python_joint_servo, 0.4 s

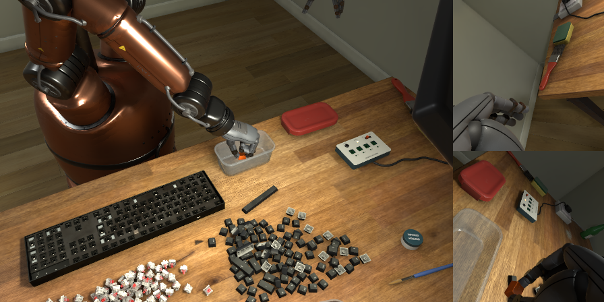R joints 6 21 -3 124 -12 -1 -21, 470 -200 109, -1 0 -100, 95 31 -1, 4, tips 13 27 104, 13 49 105, 5 38 53, -9 36 47. L joints 4 29 -16 84 3 27 -23, 594 337 203, 0 0 -100, -100 0 0, 81, tips 13 10 103, 18 -89 104, 3 -89 105, -11 -90 102. Torso joints 19. Camera 580 -796 770, -16 66 -73, 97 24 0
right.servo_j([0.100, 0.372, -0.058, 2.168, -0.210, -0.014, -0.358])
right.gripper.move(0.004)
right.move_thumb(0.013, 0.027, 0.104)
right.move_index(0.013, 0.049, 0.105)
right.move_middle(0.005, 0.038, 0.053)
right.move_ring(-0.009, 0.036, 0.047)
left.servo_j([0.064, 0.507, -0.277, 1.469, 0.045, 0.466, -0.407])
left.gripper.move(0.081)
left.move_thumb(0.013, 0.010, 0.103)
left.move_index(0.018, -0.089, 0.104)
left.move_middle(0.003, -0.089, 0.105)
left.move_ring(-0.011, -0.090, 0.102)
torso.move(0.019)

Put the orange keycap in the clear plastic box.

right.servo_j([-0.029, 0.421, -0.045, 2.225, -0.219, -0.061, -0.370])
right.gripper.move(0.000)
right.move_thumb(0.014, 0.038, 0.100)
right.move_index(0.015, 0.040, 0.102)
right.move_middle(0.005, 0.037, 0.054)
